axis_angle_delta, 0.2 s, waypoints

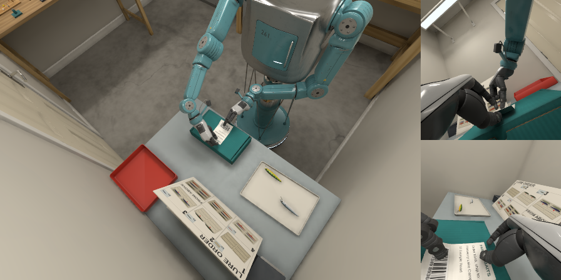R 576 10 77, -24 37 -90, 64 75 14, 8, tips 16 30 125, 15 63 125, 7 44 74. L 477 -3 93, 79 -15 -59, -61 -16 -77, 10, tips 15 -28 124, 16 -61 126, 6 -44 74. Base. Camera 847 320 1005, -25 -33 -91, -63 77 -11

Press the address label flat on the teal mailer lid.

right position: -0.1 -0.1 -0.3; rotation: 0.58 0.19 0.79 0.6; gripper: 1.0; thumb: -0.5 -0.2 -0.1; index: 0.0 0.0 0.0; middle: 0.0 0.0 0.0
left position: -1.5 0.0 0.0; rotation: -0.23 0.97 -0.01 0.2; gripper: 0.8; thumb: 0.3 -0.1 0.0; index: 0.0 -0.1 0.0; middle: 0.0 0.0 0.0
base: 0.0 0.0 0.0
